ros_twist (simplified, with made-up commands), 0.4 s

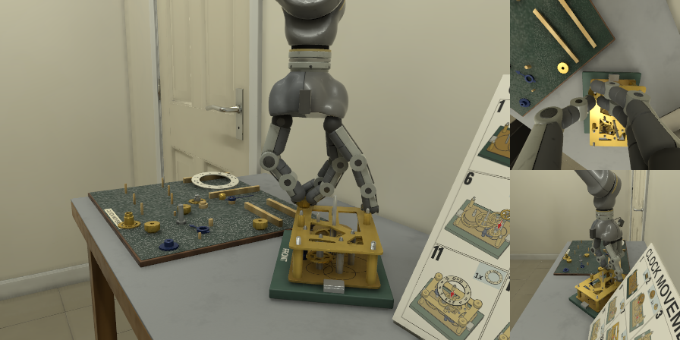R 620 78 93, -1 0 -100, 78 -62 -1, 0, tips 0 -11 172, 30 1 174, 0 13 177, -30 95 176. Base. Camera 267 -438 267, 45 86 -22, 89 -46 1

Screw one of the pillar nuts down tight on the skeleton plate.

twist: {linear: {x: 0.000, y: 0.000, z: 0.000}, angular: {x: 0.00, y: 0.00, z: 0.00}}
gripper: {position: 0.003}
thumb: {thumb_x: 0.000, thumb_y: -0.063, thumb_z: 0.023}
index: {index_x: 0.000, index_y: 0.064, index_z: 0.021}
middle: {middle_x: 0.000, middle_y: 0.058, middle_z: 0.017}
ring: {ring_x: 0.000, ring_y: 0.051, ring_z: -0.028}
cmd_vel: {linear: {x: 0.000, y: 0.000}, angular: {z: 0.000}}
